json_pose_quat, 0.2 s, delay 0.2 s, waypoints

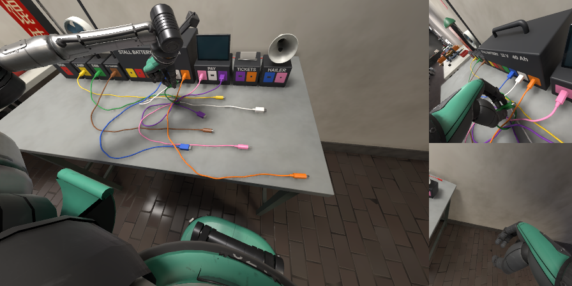R 394 -386 359, 1 1 -100, 96 -27 0, 24, tips 15 27 124, 24 66 125, 6 66 125, -10 40 66, -21 39 59. L 526 359 84, 12 2 -99, -25 -97 -5, 6, tips 14 -35 124, 24 -56 126, 6 -56 125, -10 -43 56, -22 -42 51. Base. Head 21 46. Camera 163 29 387, 48 25 -84, 35 -93 -8
{"right": {"position": [0.394, -0.386, 0.359], "rotation": [0.003, -0.796, -0.605, -0.006], "gripper": 0.024, "thumb": [0.015, 0.027, 0.124], "index": [0.024, 0.066, 0.125], "middle": [0.006, 0.066, 0.125], "ring": [-0.010, 0.040, 0.066], "little": [-0.021, 0.039, 0.059]}, "left": {"position": [0.526, 0.359, 0.084], "rotation": [0.017, -0.990, 0.128, -0.059], "gripper": 0.006, "thumb": [0.014, -0.035, 0.124], "index": [0.024, -0.056, 0.126], "middle": [0.006, -0.056, 0.125], "ring": [-0.010, -0.043, 0.056], "little": [-0.022, -0.042, 0.051]}, "base": [0.000, 0.000, 0.000], "head": [0.371, 0.801]}

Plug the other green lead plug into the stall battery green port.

{"right": {"position": [0.394, -0.386, 0.360], "rotation": [0.004, -0.797, -0.604, -0.006]}, "left": {"position": [0.490, 0.461, 0.073], "rotation": [0.027, -0.993, -0.107, -0.052], "gripper": 0.000, "thumb": [0.016, -0.054, 0.117], "index": [0.022, -0.046, 0.122], "middle": [0.005, -0.049, 0.121], "ring": [-0.010, -0.043, 0.055], "little": [-0.021, -0.041, 0.051]}, "head": [0.369, 0.801]}
